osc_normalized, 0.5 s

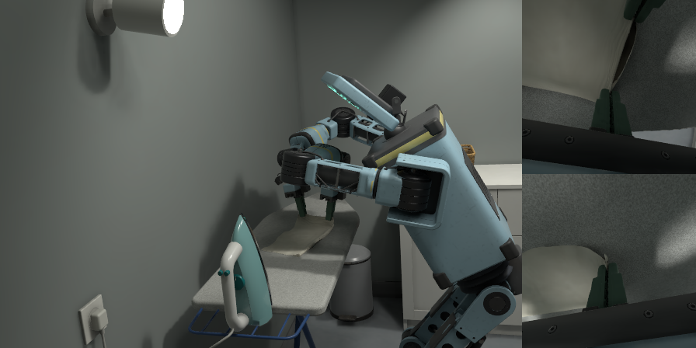R 470 -135 931, -18 9 -98, -27 -96 -4, 2. L 366 -100 930, 20 -3 -98, -26 -97 -3, 2. Camera -11 1803 1552, 30 -93 -22, -95 -29 -9

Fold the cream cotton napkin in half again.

[0.072, 0.244, 0.437, -0.023, 0.014, 0.010, 0.90, 0.071, 0.226, 0.412, -0.024, 0.005, -0.009, 0.90]
